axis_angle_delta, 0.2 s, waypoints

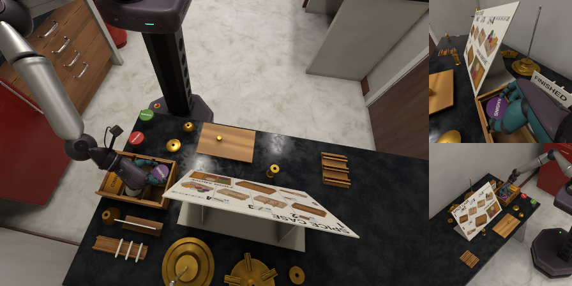R 581 196 67, -40 43 -81, 71 70 2, 35, tips 16 13 125, 15 80 125, 6 45 63, -10 43 56, -22 42 51. Base. Camera 744 417 699, -44 -8 -90, -19 98 0

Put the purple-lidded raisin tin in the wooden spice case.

position: -0.2 0.0 -0.3; gripper: 1.9; thumb: 0.1 1.2 -0.1; index: 0.1 -1.2 -0.1; middle: 0.0 0.0 0.0; ring: 0.0 0.0 0.0; little: 0.1 0.0 0.0
base: 0.0 0.0 0.0
